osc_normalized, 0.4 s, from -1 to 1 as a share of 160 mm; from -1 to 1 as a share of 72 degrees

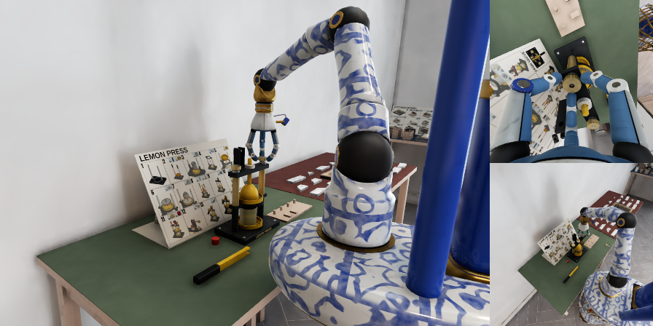R 398 -331 245, 0 0 -100, -38 93 0, 35, tips 0 -25 146, 22 13 147, -22 13 146. Base. Camera 24 691 493, 38 -89 -24, -92 -40 2

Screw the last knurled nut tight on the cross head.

[0.000, 0.000, 0.000, -0.001, 0.001, 0.159, 0.51, 0.000, 0.000, 0.000, 0.000, 0.000, 0.000, 0.000, 0.000, 0.000, 0.000, 0.000, 0.000]
